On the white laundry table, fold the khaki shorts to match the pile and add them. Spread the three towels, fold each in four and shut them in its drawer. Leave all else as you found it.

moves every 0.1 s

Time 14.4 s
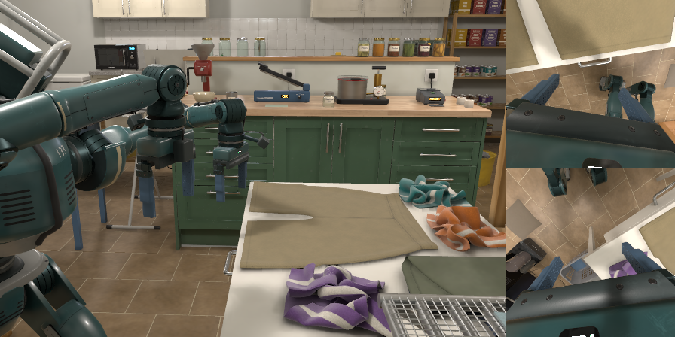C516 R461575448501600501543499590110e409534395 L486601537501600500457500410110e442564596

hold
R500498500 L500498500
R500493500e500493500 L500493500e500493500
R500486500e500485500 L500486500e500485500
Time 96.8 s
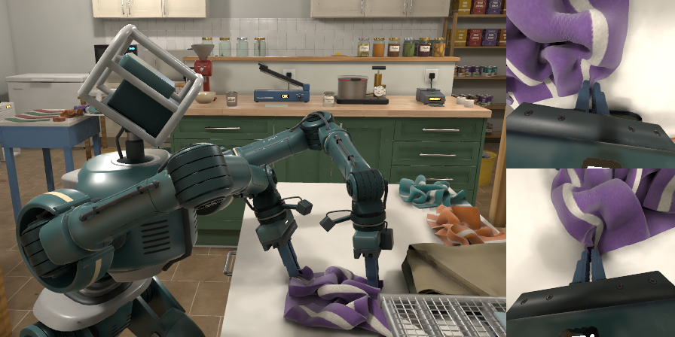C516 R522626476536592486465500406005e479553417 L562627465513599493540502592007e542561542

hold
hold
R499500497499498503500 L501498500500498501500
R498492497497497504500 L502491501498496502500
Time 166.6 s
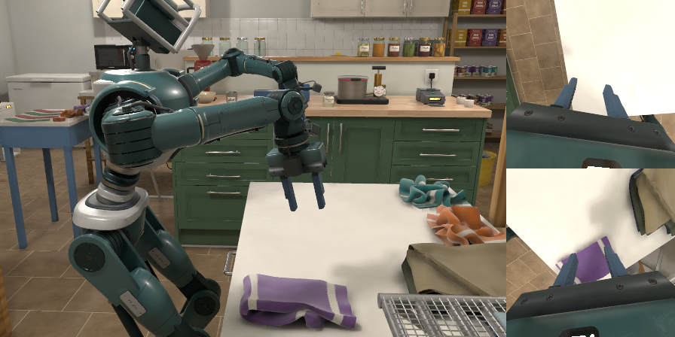C516 R528587474525597501590477463049e450542435 L542581618532595502462515409049e482526679

R515497513502508497500 L512499494506516499500
R515497513502507497500 L511499494506517499500
R516497513502507497500 L512500494505517498500e506496492
R516497513502507497500 L512500494505516498500
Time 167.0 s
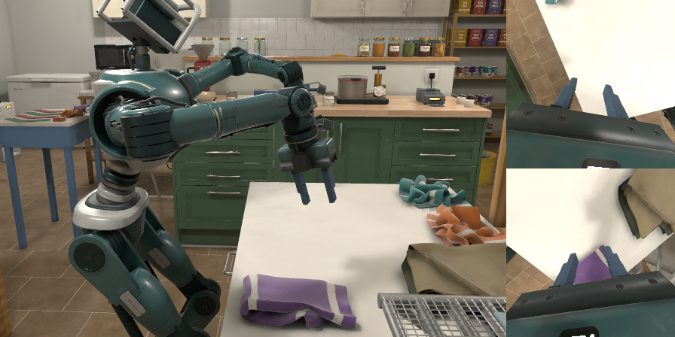C516 R535585480530595501583475451049e457540437 L548581614535594501438524425049e485525676

R515497512502508497500 L512499494506516498500
R515497512502508497500 L512499494506516498500
R516497513502507497500 L511500494505516498500
R516498513502507497500 L511500494505516499500
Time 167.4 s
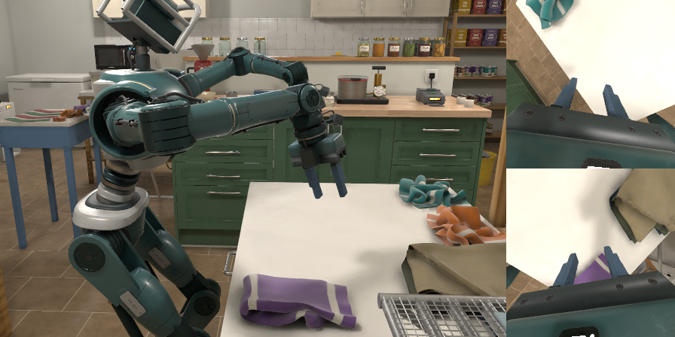C516 R542584486534594501576473441049e463538440 L553580612537593501422532445049e488525673

R515498513502507497500 L512499493506516499500
R515498512502508497500 L512500493506516498500
R515498512502508497500 L512500494505517498500
R515498513502507497500 L512499494505517498500
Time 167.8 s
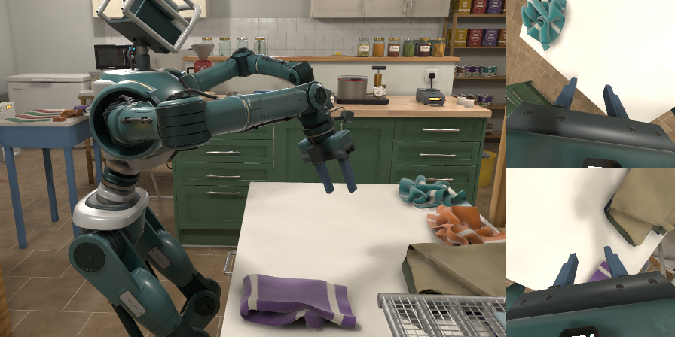C516 R548583491537593500568472432049e470537444 L557580609539592499413537467049e491525670

R516497513501507497500 L511499494505516498500e505497492
R515498513502507497500 L511500493506516498500
R515498513503507497500 L512499494507516498500
R516498513503507497500 L512500494508515498500
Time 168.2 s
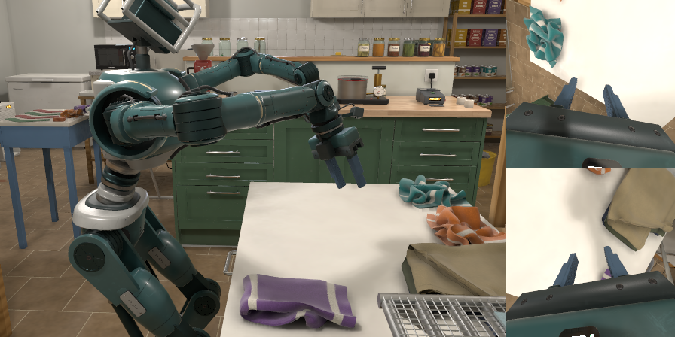C516 R556582497541591498558472423049e476536449 L563580606541591498409541496049e494525666

R516498513504507497500 L512500494508514498500
R515499513504507497500 L512500495508515498500
R515498513504506497500 L512499494508515498500
R515498513504506497500e512497512 L512499494508515498500
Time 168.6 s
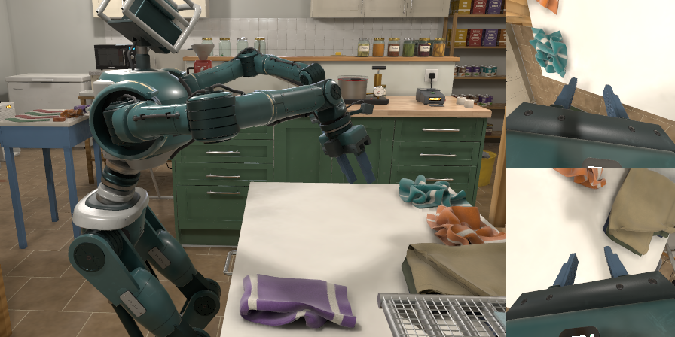C516 R562582502544590499550475417049e481536454 L568580604543590500411542519049e497525662

R515498513504506497500e511496512 L511499494509515498500
R515498513504507497500 L511500495509515498500
R515498513504507497500 L512500495508515498500
R515498513503506498500 L512499494508515498500
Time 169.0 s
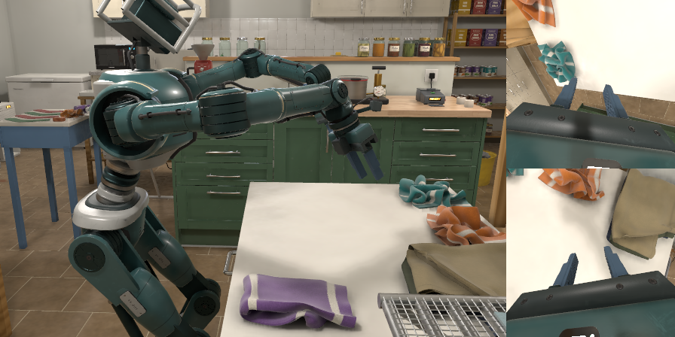C516 R570581509548588500539479410049e486535459 L574580601546589502422540547049e499525657

R516498513504506498500 L512499494508515498500e505497489
R515499513504507497500 L512499494508514498500
R515499513504507497500 L512499494508515498500
R515499513504506497497 L512500494508515498500
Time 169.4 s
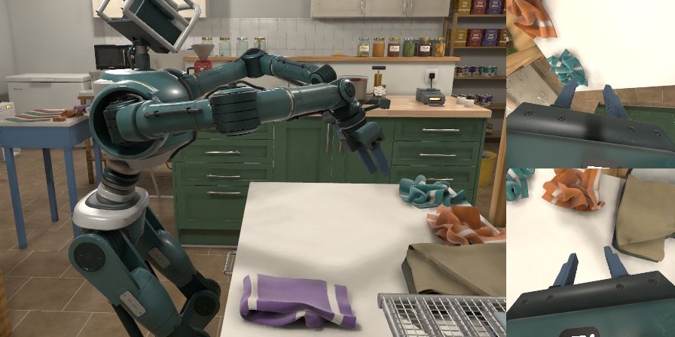C516 R576580515551586500529483406049e491535465 L579579598549587502436534569049e501525653

R515498513504506497497 L512499494508515498500
R515498513503507497500 L512499493508515498500
R516498513503507497500 L512500493508515497500
R516499513504506497500 L512500494509515497497
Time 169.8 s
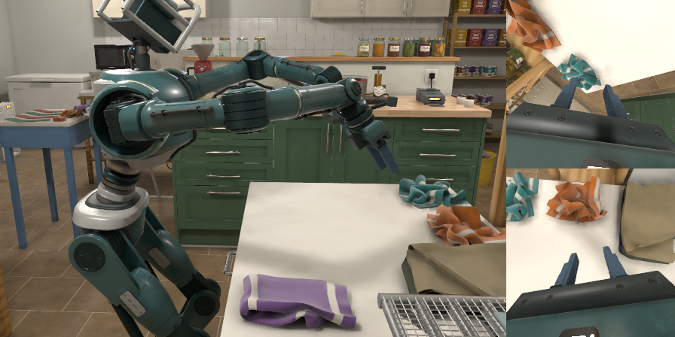C516 R583579520555584499518487402046e495536472 L584579595552585501455526585049e503526649

R515499513504506497500 L512499494509515498500
R515499513504506497500 L511499494508515498500
R515498513504507497500 L511500494508515498500
R515499513504507498500 L512500494508514498500e503500489
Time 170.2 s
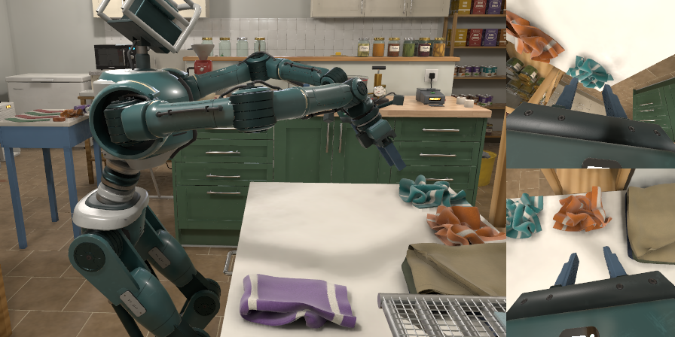C516 R589579525558582499509492401046e499537479 L589579593554584500474516595046e505527645

R515499513504506498500 L512499493508514498500
R515499512504506497500 L512498493508515498500
R515499512503507497500 L512500494508515498500
R514499512503506497500 L511500494508514498500
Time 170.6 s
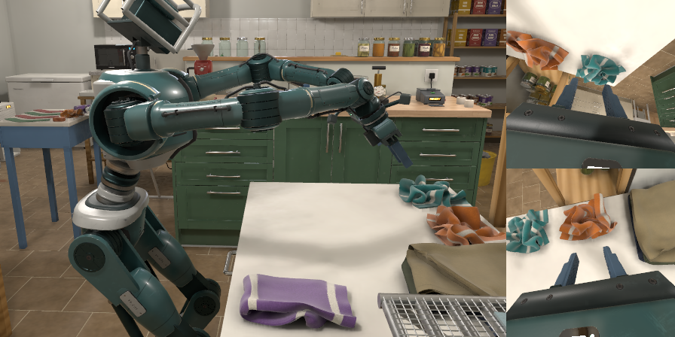C516 R597579532560580497498499400046e502538488 L595579590557582498499503600046e506529640

R508499508502503498500 L506500496505509499500
R503500502501501499500
L500499500
hold
L500500501
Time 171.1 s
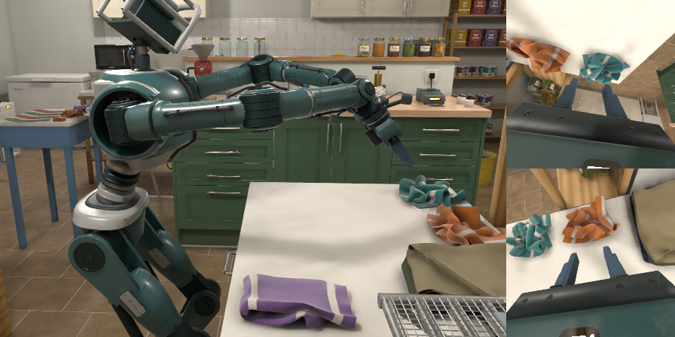C516 R598579533561579498496500400046e503539491 L596579589557582497505500600046e507529639

R499504500e500502500 L500505501e500503500
R499512500e500510500 L500513500e500511500
R500521500e500518500 L500520499e500518500
R501525500e500522500 L501525500e500522500
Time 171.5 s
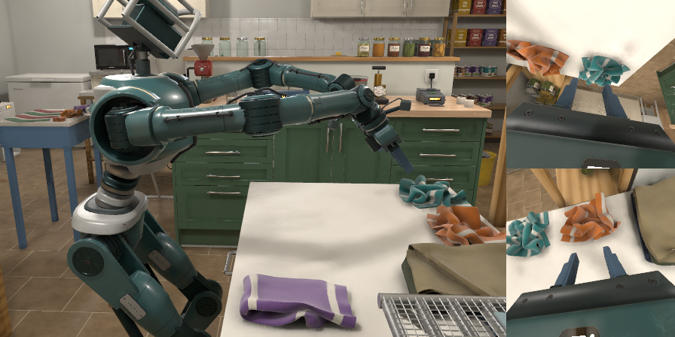C516 R598582533561579498496500400046e503543491 L596583589557582497505500600046e507534639

R500524500e500523500 L500524500e500522500
R500522500e500522500 L500522500e500522501
R500519500e500519500 L500518500e500520501
R500515500e500517501 L500515500e500517500
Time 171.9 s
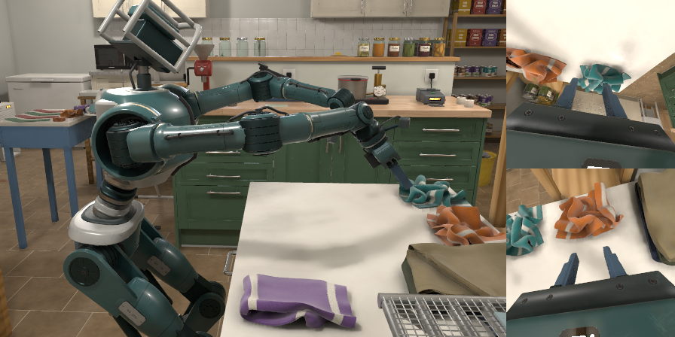C516 R598594533561579498496500400046e503552491 L596594589557582497505500600046e507543639

R500509500e500513501 L500509500e499512500
hold
hold
hold
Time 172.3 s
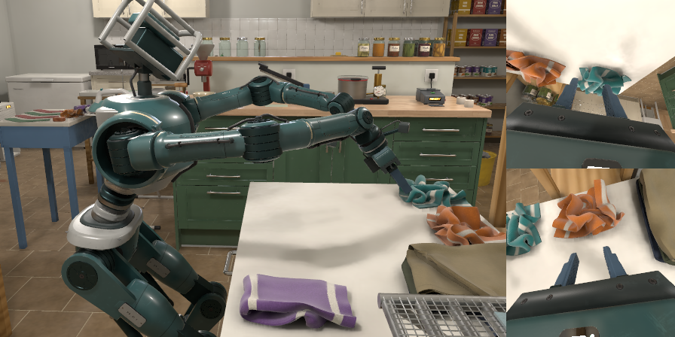C516 R598596533562579498496500400046e503556491 L596596589557582497505500600046e507546639

R500501500
hold
B502497500
B508491499
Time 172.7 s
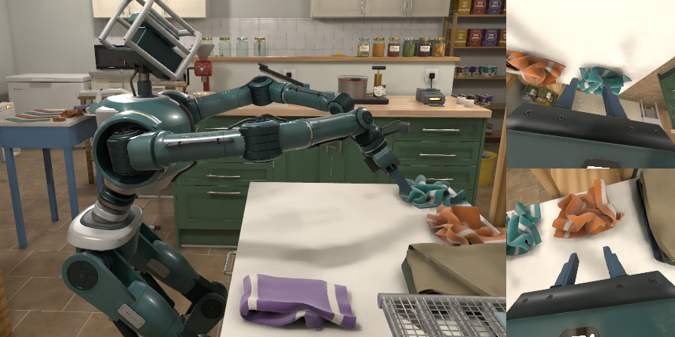C516 R598596533562579498496500400046e503556491 L596596589557582497505500600046e507546638

B515484499
B522477498
B526472498
B529470498
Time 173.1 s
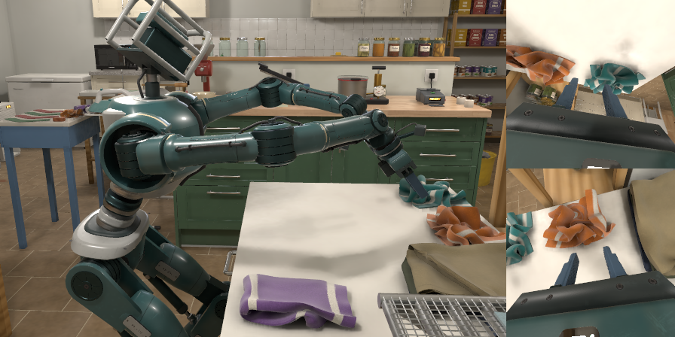C516 R607596522562579497495500400046e511556481 L604596578557582497505500600046e516546628

B528470498
B526472498
B521477499
B515484499
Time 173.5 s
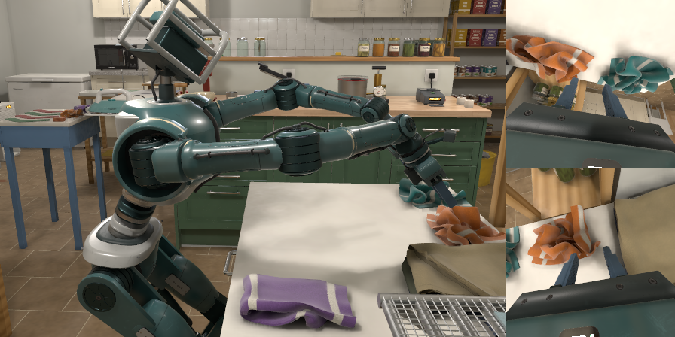C516 R618596508561579497495500400046e522556467 L616596564557582497506500600046e527546615

B507492499
hold
hold
hold
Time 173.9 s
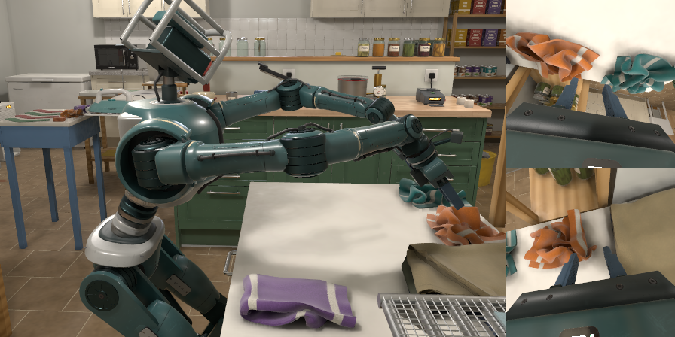C516 R619596506561579497495500400046e523556465 L617596562557582497506500600046e529546612

hold
hold
hold
R500501499496495499500 L501502500500501500500
R501503498492490499500 L503505501500502499500
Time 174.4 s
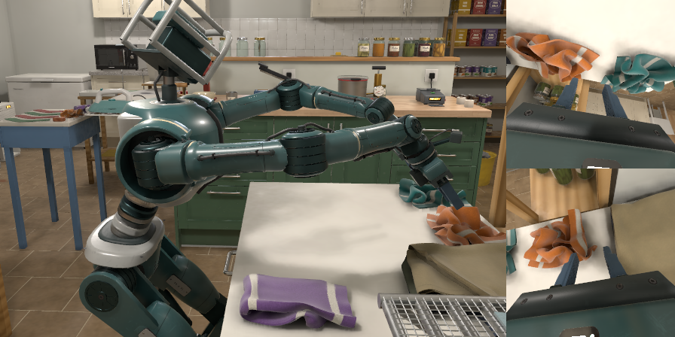C516 R619596506562578497498498400046e523556465 L617597562557582496507500600046e529547613

R501503498491489498500 L503506501500502499500
R501504498491489498500 L503506501500503499500
R501504497491488498500 L503506501
R502504498491488499500 L503507501500502499497
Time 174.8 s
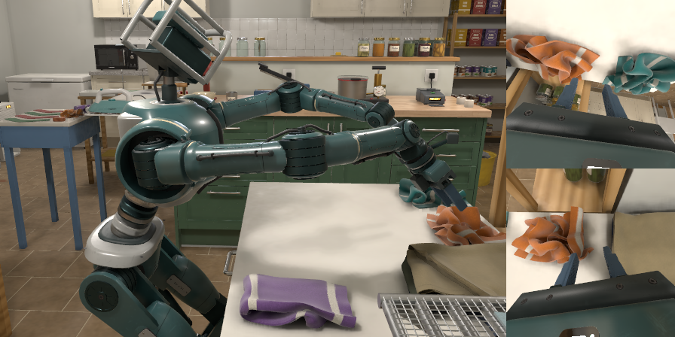C516 R619598504565576497515484402046e523556463 L619599562558581494510500599046e529549613

R502504499490489499500 L503507500500503499497
R502504499490489498500 L503506501
R501505499491488498500 L503506501499502499500
R501505498491488498500 L503507500499503499500
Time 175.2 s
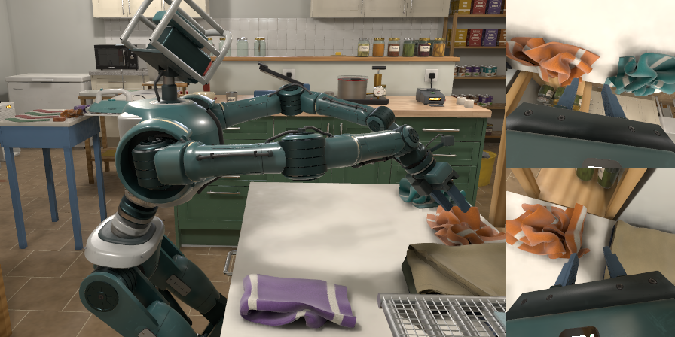C516 R620600504567574498531469410046e523557462 L620602563559580492514500599043e530551614

R502505499491489498500 L503507500500503499500
R503505499491489499500 L503506500500502499500
R502506499491489499500 L503506501500502500500
R502506499491488498500 L503507500500503500500
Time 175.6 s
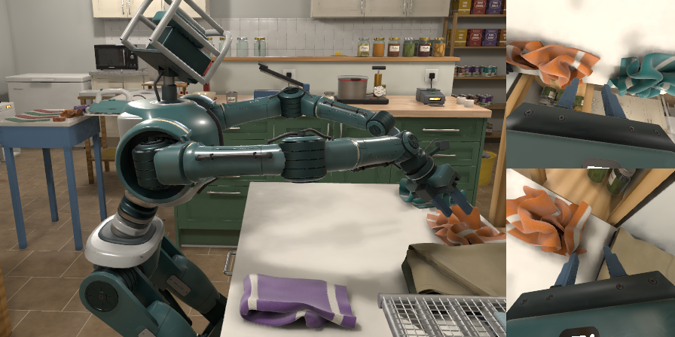C516 R621602503569572499543457421046e522557461 L621605563559580490517500599043e530553615

R502506500491488498500 L503507499500503499500
R502506500491489498500 L503507500500502499500
R502506500491489498500 L503507500500502499500
R503506500491489498500 L502507499500503499500
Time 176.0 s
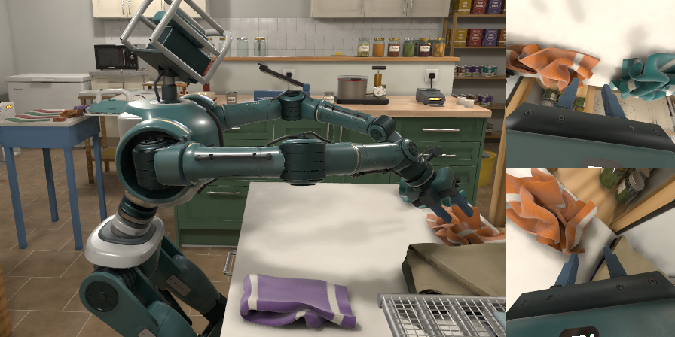C516 R622605503572570501556444439046e522558459 L623608563560579487521500598043e530556615

R503506500491489499500 L502508499
R503506500491490498500 L503508500499502499500
R503506500490490498500 L503507500499503499500
R503507500490490498500 L503508500500502500500
